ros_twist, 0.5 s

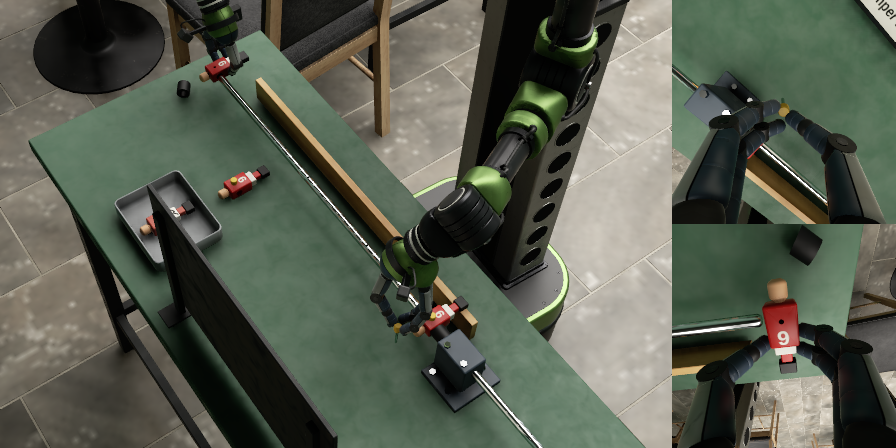R 429 -325 71, -4 -2 -100, 2 -100 2, 25, tips 0 -22 145, 12 22 147, -12 20 146. L 488 380 136, 26 23 -94, 66 -75 0, 2, tips 0 10 146, 12 -12 147, -12 -5 145. Base. Camera 997 987 1530, -31 -48 -82, -85 53 1

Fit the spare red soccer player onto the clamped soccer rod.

right_twist: {linear: {x: -0.005, y: 0.080, z: -0.001}, angular: {x: 0.01, y: 0.00, z: 0.00}}
right_gripper: {position: 0.011}
right_thumb: {thumb_x: 0.000, thumb_y: 0.000, thumb_z: 0.000}
right_index: {index_x: 0.000, index_y: 0.000, index_z: 0.000}
right_middle: {middle_x: 0.000, middle_y: 0.000, middle_z: 0.000}
left_twist: {linear: {x: 0.000, y: 0.000, z: 0.000}, angular: {x: 0.00, y: 0.00, z: 0.00}}
left_gripper: {position: 0.000}
left_thumb: {thumb_x: 0.000, thumb_y: 0.000, thumb_z: 0.000}
left_index: {index_x: 0.000, index_y: 0.000, index_z: 0.000}
left_middle: {middle_x: 0.000, middle_y: 0.000, middle_z: 0.000}
cmd_vel: {linear: {x: 0.000, y: 0.000}, angular: {z: 0.000}}
